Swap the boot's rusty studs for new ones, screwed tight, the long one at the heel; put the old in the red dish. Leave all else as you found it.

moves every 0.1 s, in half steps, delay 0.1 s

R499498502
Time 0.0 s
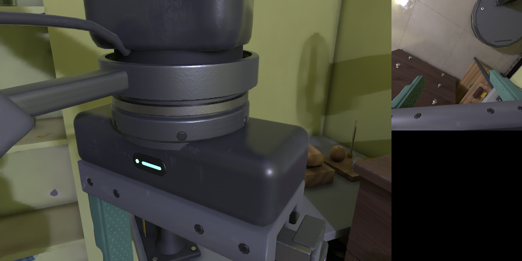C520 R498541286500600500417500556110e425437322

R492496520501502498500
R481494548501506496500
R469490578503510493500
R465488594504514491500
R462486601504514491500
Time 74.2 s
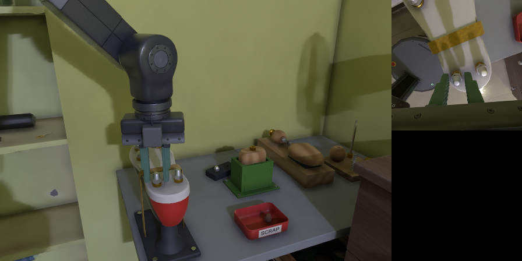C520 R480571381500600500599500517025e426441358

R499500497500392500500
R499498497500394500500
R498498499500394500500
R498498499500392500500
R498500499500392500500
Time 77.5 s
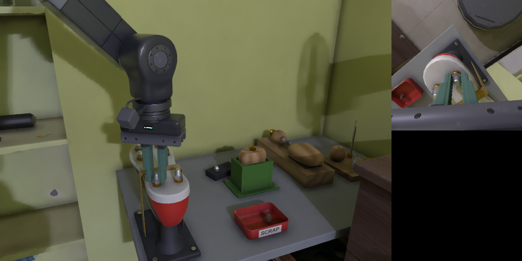C520 R480571381500600500405500531014e426441357

R498500499500608500500
R498500499500606500500
R498500499499606502500
R498500499499608502500
R498500499500608500500
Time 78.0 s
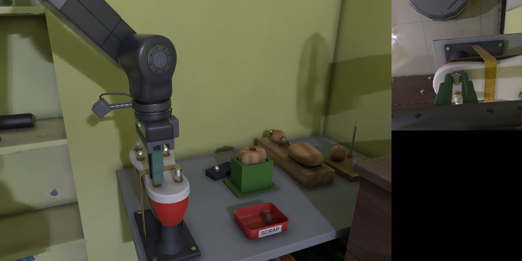C520 R480571381500600500474500597014e426441357

R498500499500608500500
R498500499500608500500
R499500497500608500500
R499500497500606500500
R499500497500602500500
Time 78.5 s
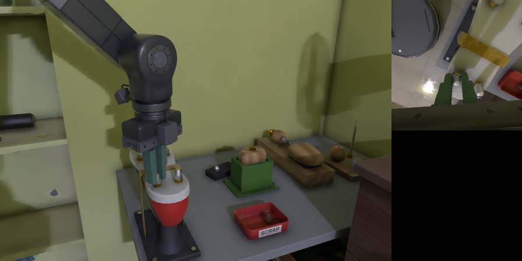C520 R480571381500600500567500574014e426441357

R498500499500586500500
R498500499500566500500
R498500499500554500500
R499500497500550500500
R499500497500546500500
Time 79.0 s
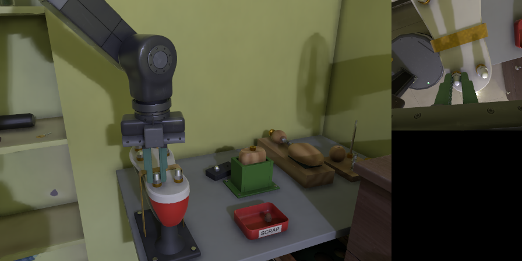C520 R480571381500600500599500510014e426441357

R499500497499540502500
R498500499499526502500
hold
hold
R500500500500504500517
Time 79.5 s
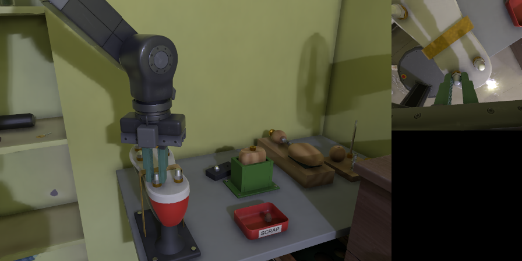C520 R480571381500600500599500483015e427441358

hold
hold
hold
hold
hold
R498494499
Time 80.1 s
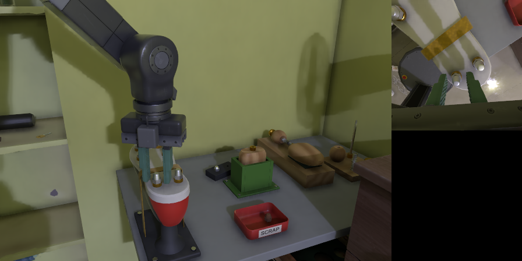C520 R480572381499600500598501482032e427441358

R498468499
R496442505500498500500
R494440536501488498500
R492456570500476500500
R491480593500468500500
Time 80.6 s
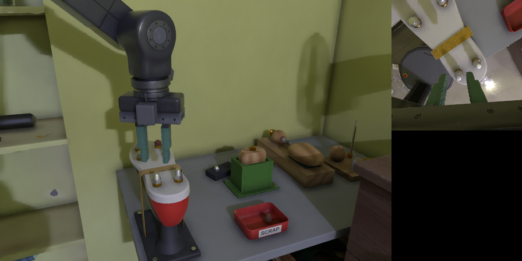C520 R479561386500600500599500487032e421438354

R489494603500466500500
R488500605500464500500
R489502603500464500500
R490502601502466501500
R488502594502468501500
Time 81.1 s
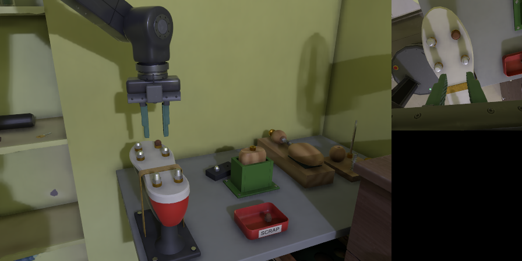C520 R477560414500600499598500520032e422442366

R491508572502476501500
R494512543500484500500
R497508518
hold
hold
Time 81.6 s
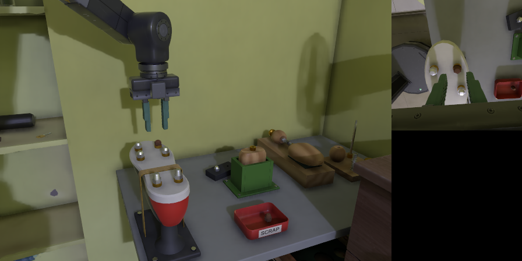C520 R475562427500600499594500535032e423447376

hold
hold
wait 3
R501522498
R501542498502498501500
R501546498
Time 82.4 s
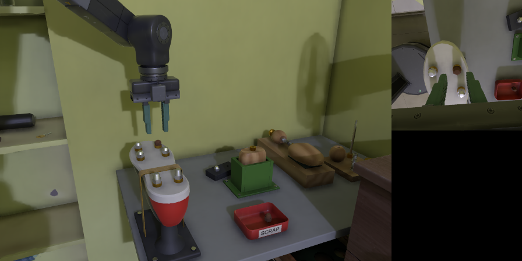C520 R475565427500600500594500535032e424447377

R499534497
R499518497
hold
hold
R498500499500500500475
R498500499
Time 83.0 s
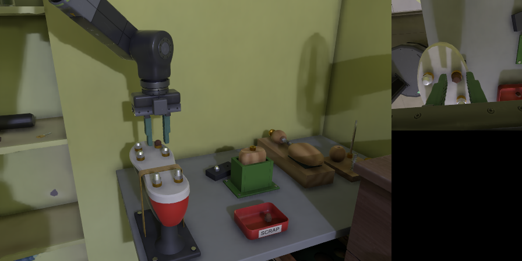C520 R475571427499600500593500536032e426450380

hold
hold
hold
hold
hold
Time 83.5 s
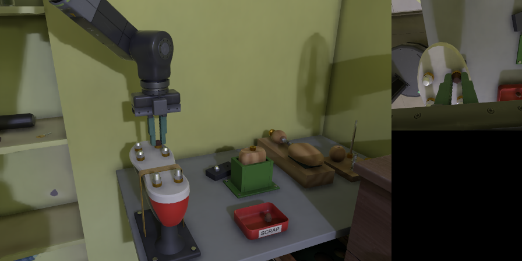C520 R475572427499600500593501536014e426450380

hold
R499498497501478498500
R499498497501452498500
R499498497500422500500
R499498497500400500500
R499498497500390500500
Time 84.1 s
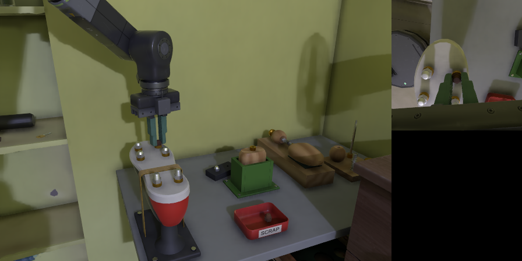C520 R475572427500600500577500564014e426450380

R499498497500388500500
R499498497500388500500
R499498497500388500500
R499498497500388500500
R499498497500388500500
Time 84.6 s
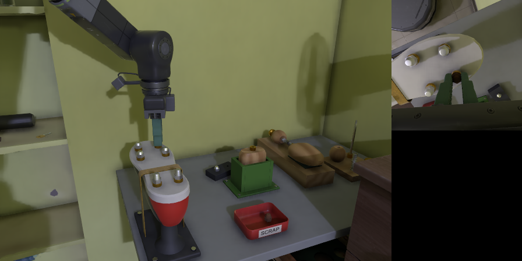C520 R475572428500600500485500599014e426450380

R499498497500388500500
R500498496500388500500
R500498496500388500500
R500498496500388500500
R500498496500388500500
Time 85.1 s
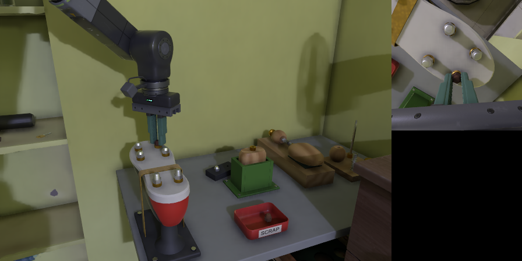C520 R475572428500600500407500537014e426450380

R500498496500388500500
R500498496501388498500
R500498496501388498500
R500498496498388499500
R501498496498388499500
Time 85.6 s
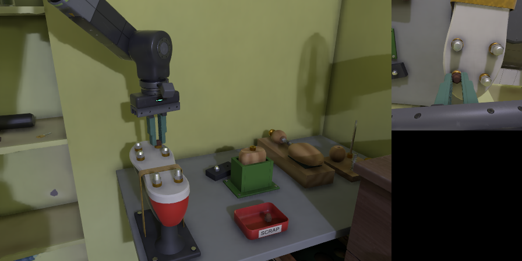C520 R475572428500600501421500439014e426450380

R501498496500388500500
R501498496500388500500
R501498496500388500500
R501498496500390500500
R501498496500394500500
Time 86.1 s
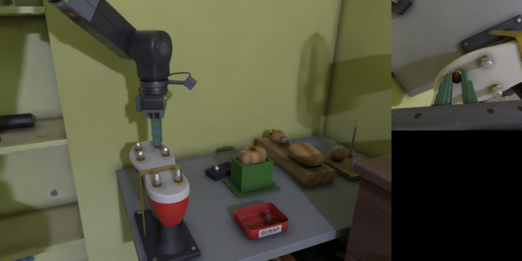C520 R475571427500600500513500401014e426450380

R501498496500404500511
R501498498500440500500
hold
hold
R501498498
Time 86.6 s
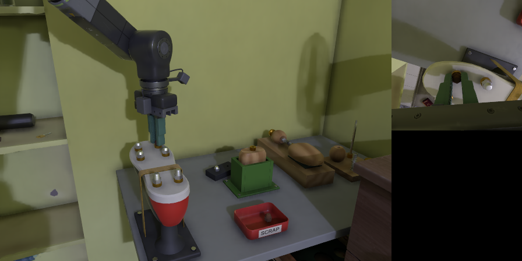C520 R475571427500600500571500430023e426450380

hold
R499498497500508500500
R499500497500546500500
R498500499501586498500
R498498499501608498500
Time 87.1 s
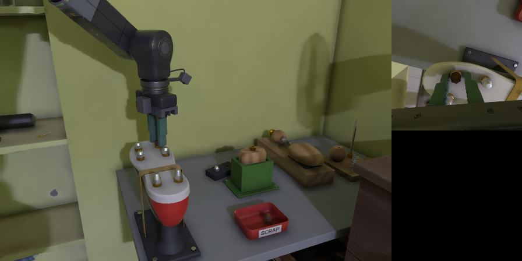C520 R475571427500600500560500420025e426450380

R498498499500612500500
R499498497500612500500
R501500498500612500500
R498498499500612500500
R498498499500612500500
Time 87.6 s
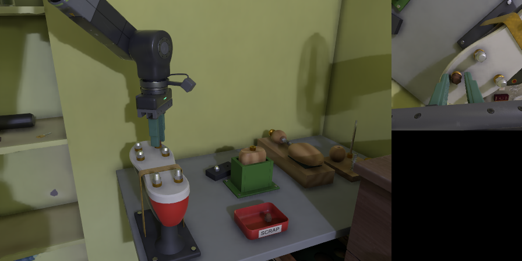C520 R475571427500600500464500407025e426450380

R498498499500612500500
R499500497500612500500
R499500497500612500500
R499498497500612500500
R498498499500612500500
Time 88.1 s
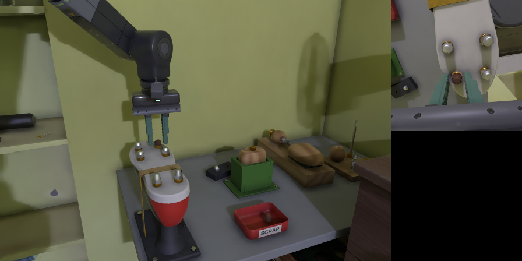C520 R475571427500600500401500484025e426450380

R498498499500612500500
R500498500500610500500
R501498498500610500500
R499500497500612500500
R499500497500612500500
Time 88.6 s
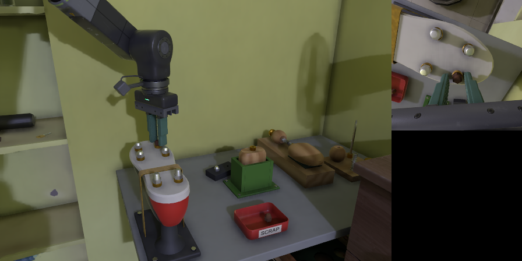C520 R475571427500600500436500576025e426450380

R498498499500612500500
R498498499500612500500
R498498499500612500500
R499498497500612500500
R499500497500612500500
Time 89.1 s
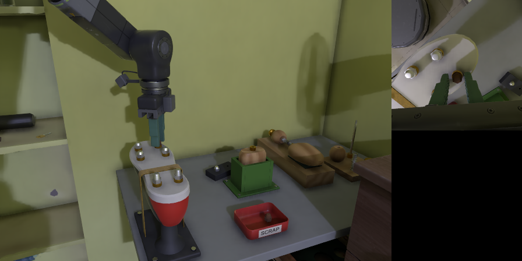C520 R475571427500600500533500594025e426450380

R498500499500608500500
R498498499500594500500
R500498500500574500500
R501498498501542498500
hold
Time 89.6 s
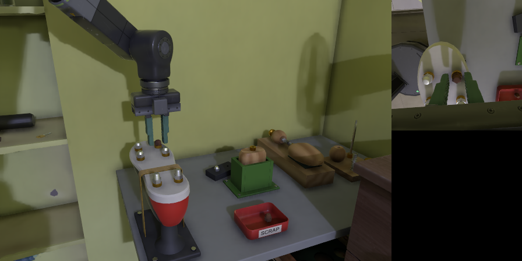C520 R475571427499600500595501532025e426450380

R498498499500502500500
R498500499500500500481
hold
hold
hold
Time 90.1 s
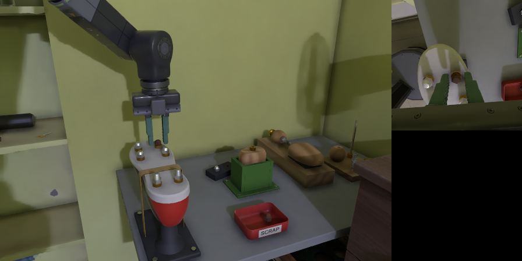C520 R475572427500600500597500526025e426450380

R499498497
hold
hold
hold
R499498497500454500500
R499498497500408500500
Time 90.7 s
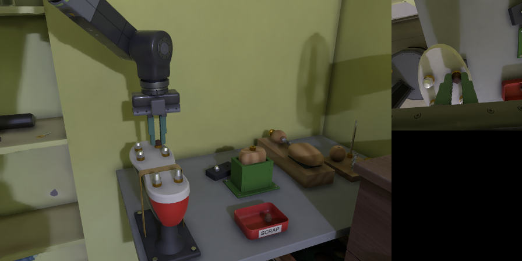C520 R475572427500600500596500526014e426450380

R499498497500390500500
R499498497500388500500
R499498497500388500500
R499498497500388500500
R499498497500388500500
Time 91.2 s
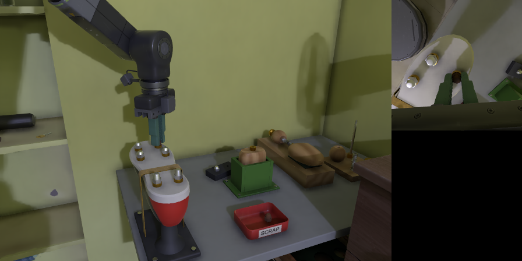C520 R475571427500600500535500594014e426450380

R499498497500388500500
R499498497498388499500
R499498497498388499500
R500498496500388500500
R500498496500388500500
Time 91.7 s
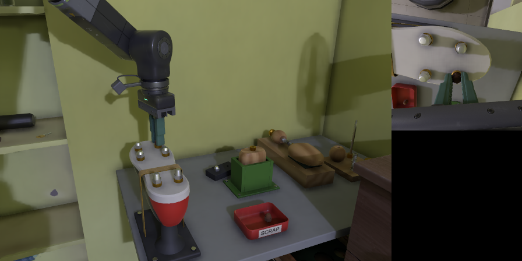C520 R475571428500600500437500577014e426450380

R500498496498388499500
R500498496498388499500
R500498496500388500500
R500498496500388500500
R500498496498388499500
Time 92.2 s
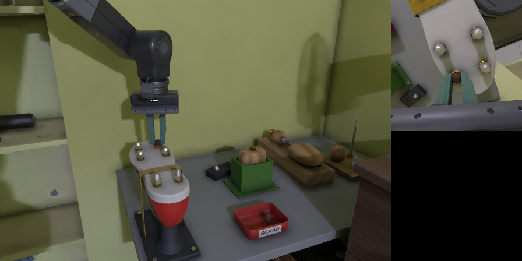C520 R475571428500600501401500485014e426450380

R500498496498388499500
R501498496500388500500
R501498496500388500500
R501498496501388498500
R501498496501388498500
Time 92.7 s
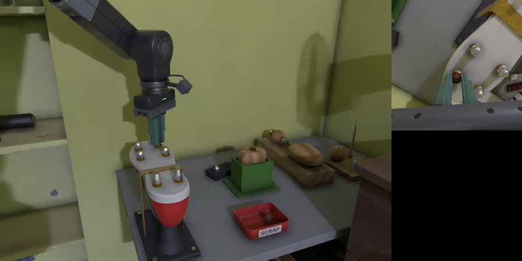C520 R475571428499600500463500407014e426450380

R501498496501388498500
R501498496500392500500
R501498496500406500500
R501498496501426498511
R501498498501458498500
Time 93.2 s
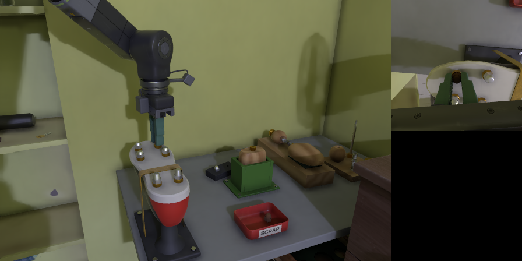C520 R475571427499600500556501417014e426450380

hold
R501498498500498500500
hold
hold
R498498499500508500500
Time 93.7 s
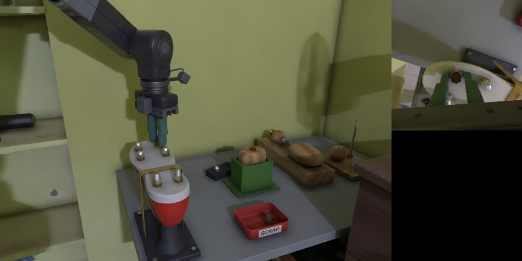C520 R475571427500600500571500430025e426450380

R499498497500546500500
R499498497500588500500
R501500498498608499500
R500500500498612499500
R498498499501612498500
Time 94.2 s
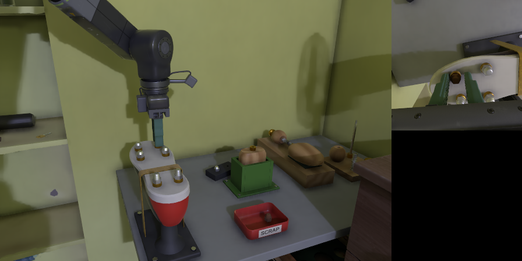C520 R475571427500600500515500401025e426450380

R498498499501612498500
R499498497500612500500
R498500499500612500500
R498498499500612500500
R499498497500610500500
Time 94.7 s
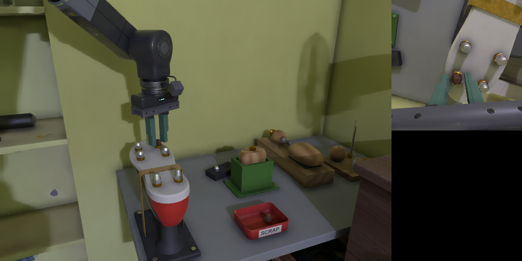C520 R475571427500600500422500437025e426450380

R499498497500612500500
R499500497500612500500
R498500499500612500500
R498498499500612500500
R498498499500612500500
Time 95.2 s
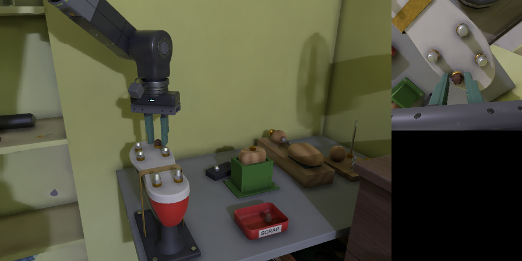C520 R475571427500600500406500535025e426450380

R499498497500612500500
R501500498500612500500
R500498500500612500500
R498498499500612500500
R498498499500612500500
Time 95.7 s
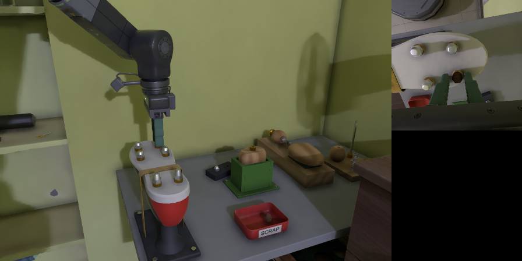C520 R475571427500600500483500598025e426450380

R499498497500610500500
R499500497500610500500
R498500499501612498500
R498498499501610498500
R498498499500594500500
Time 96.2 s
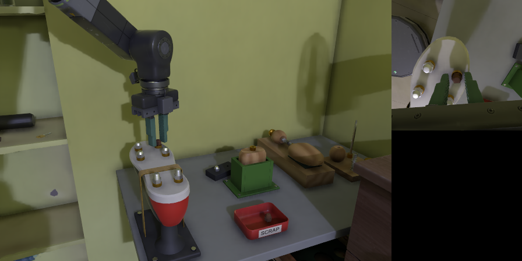C520 R475571427500600500576500565025e426450380

R499498497500574500500
R501500498500542500500
hold
R498498499500502500500
R498498499500500500481
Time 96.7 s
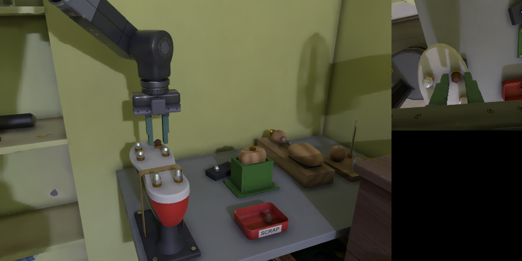C520 R475571427500600500597500526025e426450380

hold
hold
hold
hold
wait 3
R499498497501454498500
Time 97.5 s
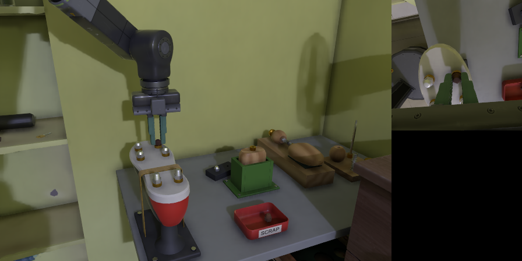C520 R475571427499600500597501526014e426450380

R499498497500408500500
R499498497500390500500
R499498497500388500500
R499498497500388500500
R499498497499388502500
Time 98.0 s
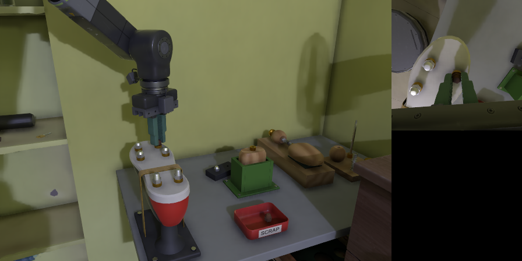C520 R475571427500600500553500585014e426450380

R499498497500388500500
R499498497500388500500
R497498497500388500500
R497498497500388500500
R498498495498388499500
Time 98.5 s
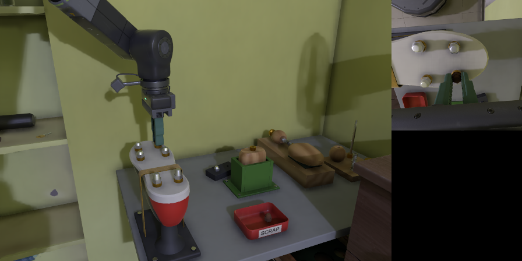C520 R475571428500600500454500589014e426450380

R500498496498388499500
R500498496498388499500
R500498496500388500500
R500498496498388499500
R500498496498388499500
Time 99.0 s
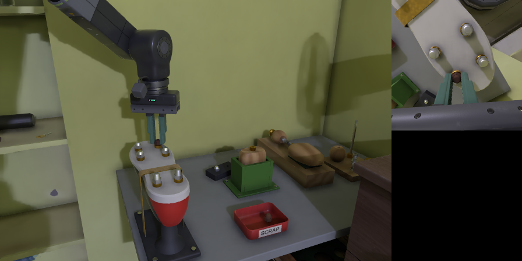C520 R475571428500600501400500506014e426450380

R500498496500388500500
R500498496500388500500
R501498496498388499500
R501498496498388499500
R501498496500388500500
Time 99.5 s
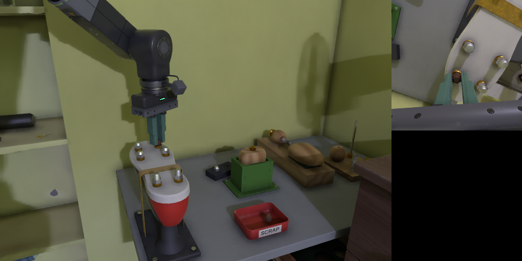C520 R475571428500600500444500417014e426450380

R501498496501388498500
R501498496501388498500
R501498496500392500500
R501498496500406500500
R501498496500426500511
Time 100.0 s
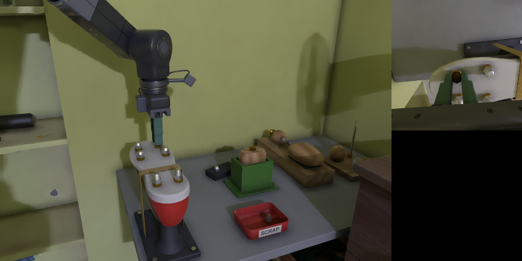C520 R475571427500600500542500409014e426450380

R501498498500458500500
hold
R501498498501498498500
hold
hold
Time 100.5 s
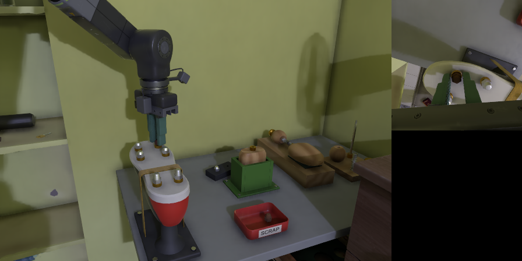C520 R475571427500600500571500430025e426450380

R499500497500508500500
R499500497500546500500
R498498499500588500500
R498498499500608500500
R500498500500612500500
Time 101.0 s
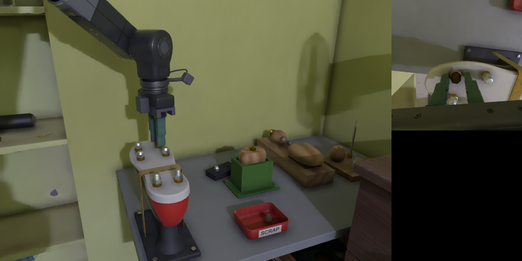C520 R475571427500600500544500410025e426450380

R501500498500612500500
R499500497500612500500
R499498497500612500500
R498498499500612500500
R498498499500612500500
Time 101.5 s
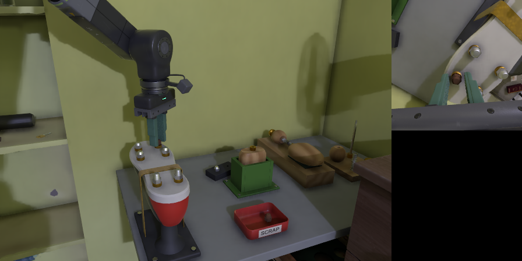C520 R475571427500600500445500416025e426450380

R498498499500612500500
R499498497500612500500
R499500497500612500500
R498500499500612500500
R498498499500612500500
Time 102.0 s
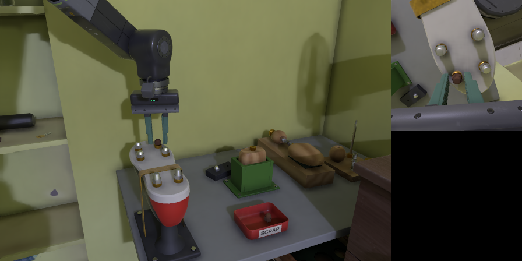C520 R475571427500600500400500505025e426449380

R499498497500612500500
R499498497500610500500
R500500500500610500500
R500498500500612500500
R498498499500612500500
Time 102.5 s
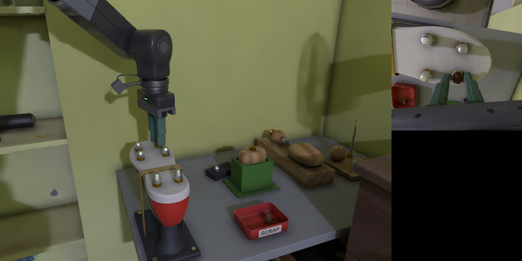C520 R475571427500600500453500588025e426450380

R499498497500612500500
R499500497500612500500
R498500499500612500500
R498498499500612500500
R498498499500610500500
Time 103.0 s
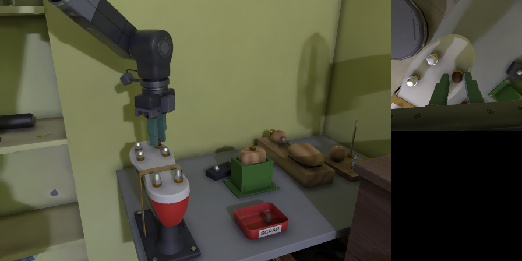C520 R475571427500600500552501585025e426450380

R501498498501594498500
R501498498501572498500
R498498499500542500500
hold
hold
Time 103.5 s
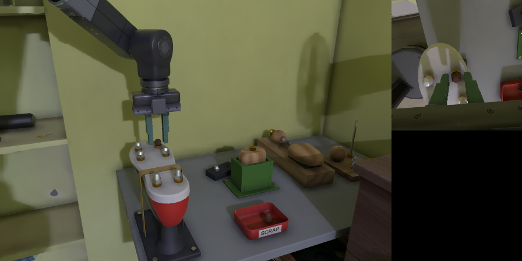C520 R475571427500600500596500527025e426450380

R499498497500500500481
hold
hold
hold
hold
hold
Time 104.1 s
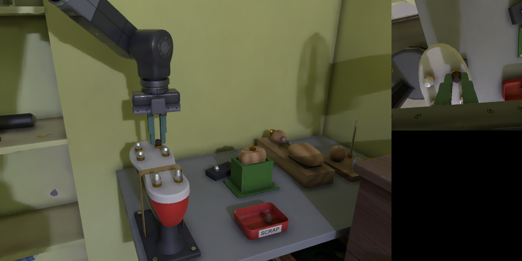C520 R475571427500600500597501526014e426450380

hold
hold
R500500500501454498500
R500500500503408499500
R498500499502388501500
R498500499500388500500
